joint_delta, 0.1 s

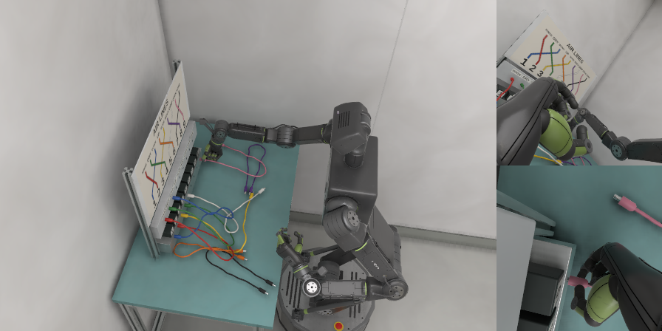R joints 51 19 -23 52 32 -79 119, 671 -252 42, 47 61 -64, -11 -68 -73, 1, tips 15 35 106, 18 57 109, 7 45 63, -10 43 56, -22 42 51. L joints -48 14 28 134 143 -62 -31, 207 181 250, 8 -99 9, -87 -11 -49, 17, tips 17 -25 106, 17 -69 108, 6 -44 75, -10 -40 66, -21 -39 59. Torso joints 455. Base. Camera 171 1127 1746, 13 -63 -77, -98 -18 -2

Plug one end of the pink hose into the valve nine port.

R533479453468435490520499t506524482i507471478m500500500r500500500l500500500 L501501499499499501501501t500500500i500500500m500500500l500500499 B500500500
